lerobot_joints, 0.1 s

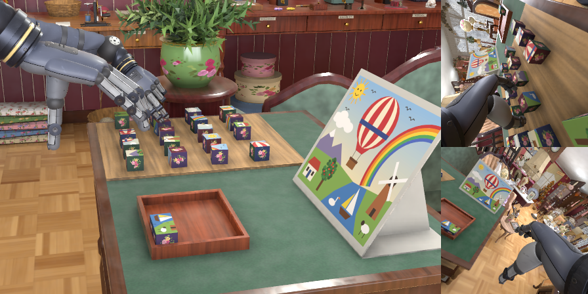R joints 76 60 -38 134 74 -92 47, 443 -195 313, 20 6 -98, 93 32 21, 96, tips 15 -12 123, 21 106 124, 4 106 125, -13 107 122, -28 104 102. L joints 97 110 -112 79 142 -54 -131, 363 665 70, 54 27 -80, -45 90 0, 63, tips 15 -8 125, 24 -86 126, 7 -85 126, -10 -40 66, -21 -39 59. Torso joints 596. Camera 670 -951 578, -8 93 -35, 100 9 2
{"right_j1.pos": 75.8, "right_j2.pos": 59.5, "right_j3.pos": -38.1, "right_j4.pos": 134.4, "right_j5.pos": 74.0, "right_j6.pos": -92.2, "right_j7.pos": 46.7, "right_grip.pos": 100, "right_thumb_x.pos": 15.0, "right_thumb_y.pos": -12.1, "right_thumb_z.pos": 123.1, "right_index_x.pos": 21.1, "right_index_y.pos": 105.7, "right_index_z.pos": 124.2, "right_middle_x.pos": 4.0, "right_middle_y.pos": 106.3, "right_middle_z.pos": 125.3, "right_ring_x.pos": -12.5, "right_ring_y.pos": 106.7, "right_ring_z.pos": 121.6, "right_little_x.pos": -28.2, "right_little_y.pos": 104.4, "right_little_z.pos": 102.2, "left_j1.pos": 97.5, "left_j2.pos": 110.2, "left_j3.pos": -112.1, "left_j4.pos": 79.0, "left_j5.pos": 142.3, "left_j6.pos": -54.0, "left_j7.pos": -131.3, "left_grip.pos": 65, "left_thumb_x.pos": 14.8, "left_thumb_y.pos": -8.1, "left_thumb_z.pos": 124.5, "left_index_x.pos": 24.1, "left_index_y.pos": -86.4, "left_index_z.pos": 125.9, "left_middle_x.pos": 6.6, "left_middle_y.pos": -84.8, "left_middle_z.pos": 125.6, "left_ring_x.pos": -9.8, "left_ring_y.pos": -40.0, "left_ring_z.pos": 66.2, "left_little_x.pos": -21.4, "left_little_y.pos": -38.7, "left_little_z.pos": 59.5, "t1.pos": 596.5}

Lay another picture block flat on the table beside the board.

{"right_j1.pos": 75.8, "right_j2.pos": 59.5, "right_j3.pos": -38.1, "right_j4.pos": 134.4, "right_j5.pos": 74.0, "right_j6.pos": -92.2, "right_j7.pos": 46.7, "right_grip.pos": 100, "right_thumb_x.pos": 14.9, "right_thumb_y.pos": -12.0, "right_thumb_z.pos": 123.1, "right_index_x.pos": 21.1, "right_index_y.pos": 105.6, "right_index_z.pos": 124.3, "right_middle_x.pos": 3.9, "right_middle_y.pos": 106.3, "right_middle_z.pos": 125.3, "right_ring_x.pos": -12.6, "right_ring_y.pos": 106.7, "right_ring_z.pos": 121.6, "right_little_x.pos": -28.2, "right_little_y.pos": 104.3, "right_little_z.pos": 102.2, "left_j1.pos": 98.6, "left_j2.pos": 109.5, "left_j3.pos": -115.7, "left_j4.pos": 78.0, "left_j5.pos": 144.2, "left_j6.pos": -52.6, "left_j7.pos": -133.8, "left_grip.pos": 59, "left_thumb_x.pos": 14.7, "left_thumb_y.pos": -12.0, "left_thumb_z.pos": 124.5, "left_index_x.pos": 24.1, "left_index_y.pos": -83.6, "left_index_z.pos": 125.9, "left_middle_x.pos": 6.6, "left_middle_y.pos": -80.0, "left_middle_z.pos": 125.6, "left_ring_x.pos": -9.8, "left_ring_y.pos": -39.9, "left_ring_z.pos": 66.2, "left_little_x.pos": -20.8, "left_little_y.pos": -39.4, "left_little_z.pos": 59.6, "t1.pos": 596.5}
